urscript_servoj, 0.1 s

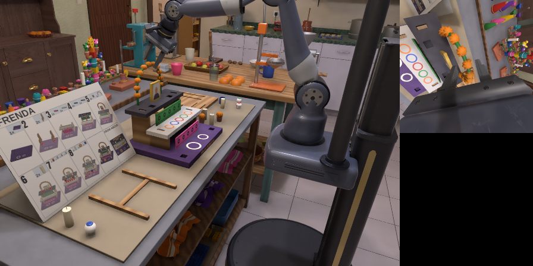R joints -11 32 65 -7 53 -76, 661 98 333, 50 0 -87, 87 -1 50, 44. Torso joints 502. Base. Camera 14 1088 595, 36 -83 -44, -91 -41 4
servoj([-0.1948, 0.5632, 1.1389, -0.1163, 0.9274, -1.3231])
rq_move(154)
set_torso([0.502])
set_base([0.000, 0.000, 0.0000])

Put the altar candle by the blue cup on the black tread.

servoj([-0.1800, 0.5374, 1.1479, -0.1305, 0.9750, -1.2570])
